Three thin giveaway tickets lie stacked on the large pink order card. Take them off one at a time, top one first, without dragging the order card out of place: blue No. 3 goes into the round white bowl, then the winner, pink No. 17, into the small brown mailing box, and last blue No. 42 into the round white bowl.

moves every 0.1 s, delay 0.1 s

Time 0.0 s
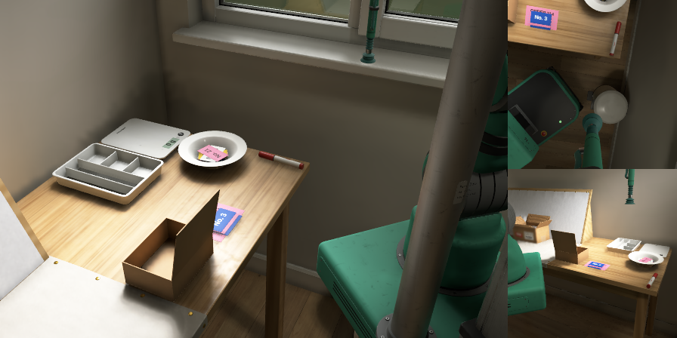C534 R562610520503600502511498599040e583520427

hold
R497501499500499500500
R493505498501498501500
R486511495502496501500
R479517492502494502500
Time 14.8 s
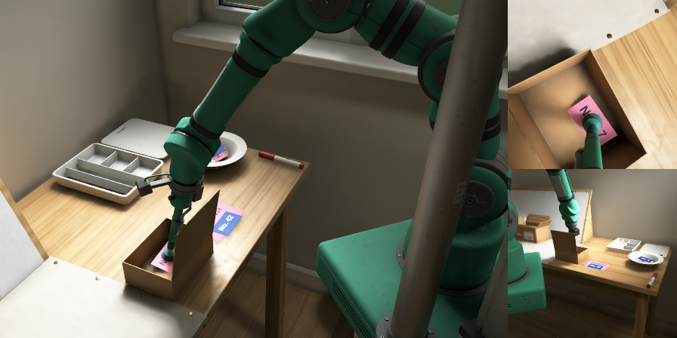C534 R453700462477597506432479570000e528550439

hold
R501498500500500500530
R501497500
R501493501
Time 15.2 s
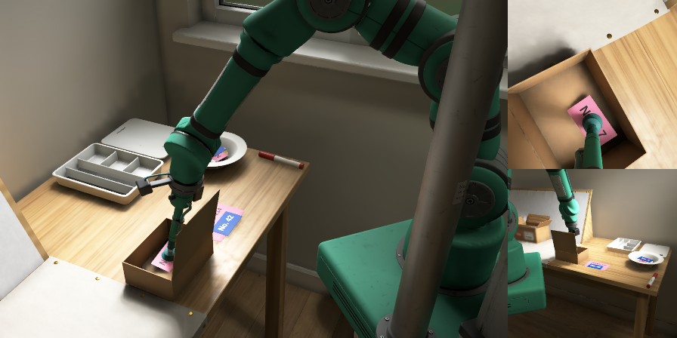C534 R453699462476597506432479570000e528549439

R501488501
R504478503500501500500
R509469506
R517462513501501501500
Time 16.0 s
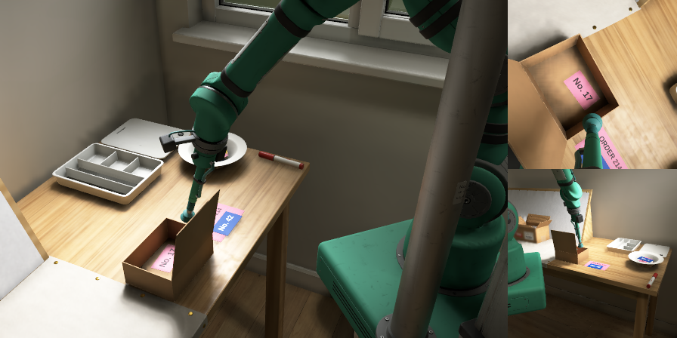C534 R466678472474596511434474571040e546536437

R544489531504505501500
R540499527504505500500
R534509521503503500500
R523514514502502500500
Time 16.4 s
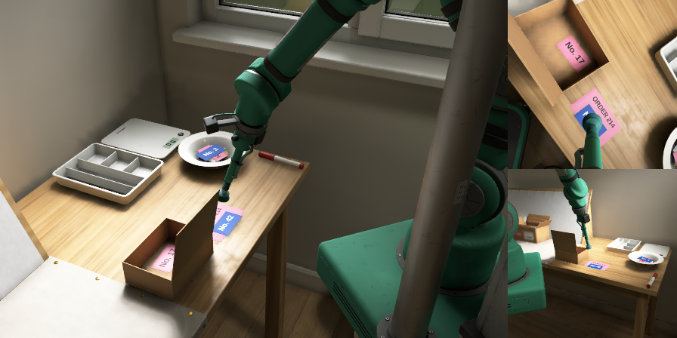C534 R484675484472595517439469573040e559532436

R513515507502501500500
R505510503
hold
hold
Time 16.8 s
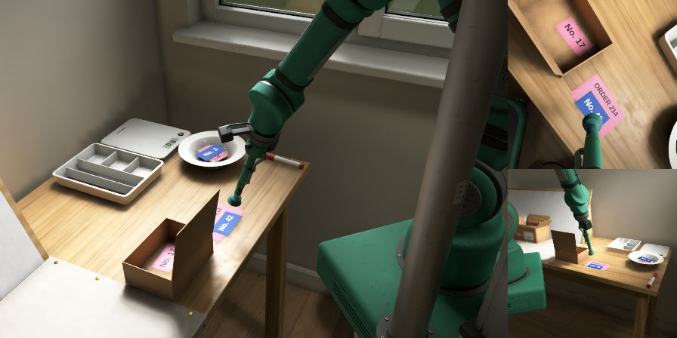C534 R489680487472594519440467573040e560533438

hold
R498505502498500497460
R496512505496501494500
R493518507495501492500
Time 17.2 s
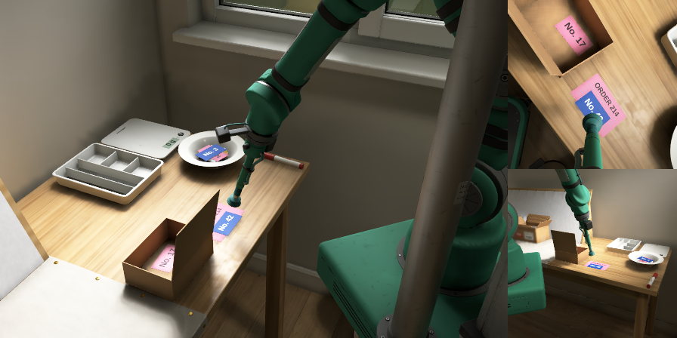C534 R488682487475595517439471574040e558534439

R493520508494500491500
R494523507493500490500
R494524507493500490500
R496522505494500491500
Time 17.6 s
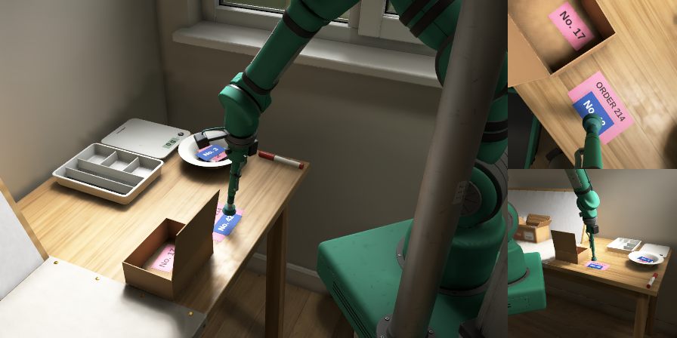C534 R485692491489599508437487576000e545540448

R498519503495500494500
R499515501498500497500
R500511500
R501505500
